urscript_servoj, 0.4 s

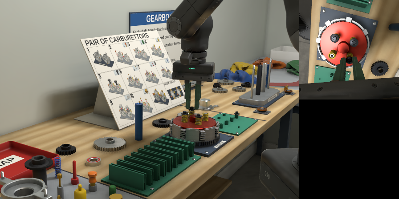R joints 47 33 104 0 44 -114, 288 -339 95, 0 0 -100, 92 -39 0, 14. Torso joints 499. Base. Camera 544 720 394, -12 -96 -26, -99 12 1
servoj([0.8160, 0.5701, 1.8089, -0.0028, 0.7640, -1.9889])
rq_move(223)
set_torso([0.499])
set_base([0.000, 0.000, 0.0000])

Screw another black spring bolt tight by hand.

servoj([0.8151, 0.5691, 1.8082, -0.0012, 0.7637, -1.9099])
rq_move(255)
set_base([0.000, 0.000, 0.0003])
